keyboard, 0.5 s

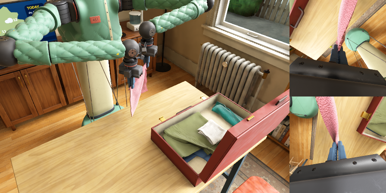R -64 650 891, 0 100 0, 92 0 -40, 5. L 15 630 1072, 0 100 0, -92 0 40, 3. Base. Camera 939, 0 63 78, 100 -1 0

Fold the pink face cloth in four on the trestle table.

R> a82 f1 s22 e11 z2 L> a49 f2 s41 e12 z2
